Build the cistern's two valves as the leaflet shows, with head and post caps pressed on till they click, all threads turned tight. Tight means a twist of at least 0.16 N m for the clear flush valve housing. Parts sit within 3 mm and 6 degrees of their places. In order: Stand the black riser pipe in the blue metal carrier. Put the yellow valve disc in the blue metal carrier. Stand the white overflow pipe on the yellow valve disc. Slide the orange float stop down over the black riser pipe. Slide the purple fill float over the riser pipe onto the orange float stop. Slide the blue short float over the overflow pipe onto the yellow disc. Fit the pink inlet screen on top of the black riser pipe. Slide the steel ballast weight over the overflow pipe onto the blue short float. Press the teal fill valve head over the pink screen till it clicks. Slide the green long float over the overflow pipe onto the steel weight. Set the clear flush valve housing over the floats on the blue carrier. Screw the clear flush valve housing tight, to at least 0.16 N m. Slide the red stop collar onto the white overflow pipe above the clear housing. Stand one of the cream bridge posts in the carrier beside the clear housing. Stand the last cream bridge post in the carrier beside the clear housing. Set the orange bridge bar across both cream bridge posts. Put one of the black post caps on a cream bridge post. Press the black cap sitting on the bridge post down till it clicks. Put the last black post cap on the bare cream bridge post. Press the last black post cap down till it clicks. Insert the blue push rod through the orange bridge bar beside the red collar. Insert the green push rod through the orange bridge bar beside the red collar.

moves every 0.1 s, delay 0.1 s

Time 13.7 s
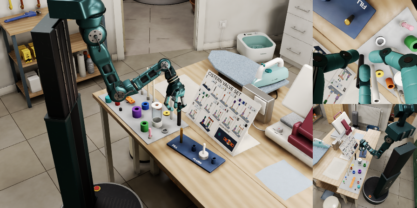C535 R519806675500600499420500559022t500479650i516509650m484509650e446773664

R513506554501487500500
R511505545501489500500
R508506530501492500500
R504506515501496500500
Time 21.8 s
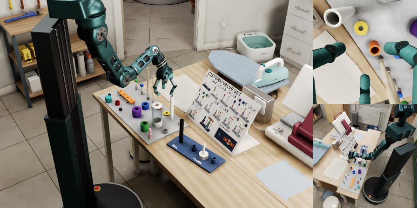C535 R505820730500600499410501544067t500458652i536521652m464521652e449767686

R500534499
R500520500
R500509500
hold
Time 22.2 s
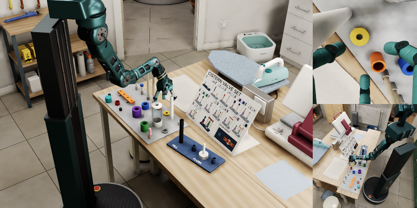C535 R505836729500600500410500544067t500458652i536521652m464521652e449767686

hold
hold
hold
R501504499
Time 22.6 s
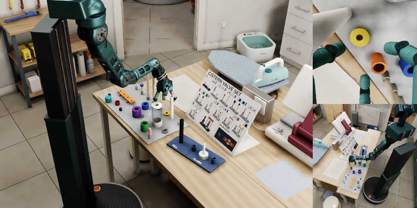C535 R506836729500600500410500544067t500458652i536521652m464521652e449767686

R502509498500499500500
R503516496501498500500
R504522495
R502524496
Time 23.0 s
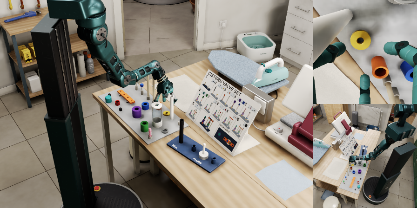C535 R506840728500600500409500542067t500458652i536521652m464521652e450767686

R501522499t500502500i498499500m502499500
R500517500t500504501i496498500m504498500
R500511500
Rt500504500i496498500m504498500
